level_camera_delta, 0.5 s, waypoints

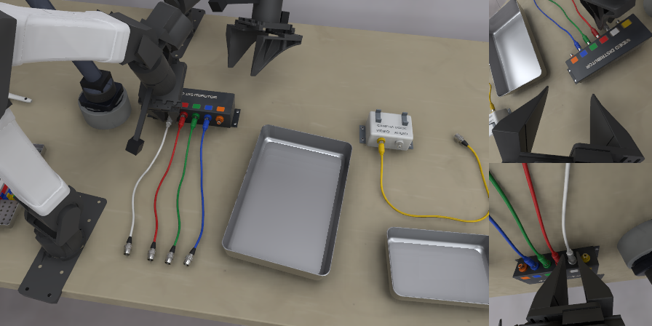R -148 654 578, 7 91 42, -99 1 14, 22. L 0 591 664, -12 84 -53, -59 37 72, 75. Camera 693, 1 81 58, 100 -1 0

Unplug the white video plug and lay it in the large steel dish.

R502510503500500500500 L500500500
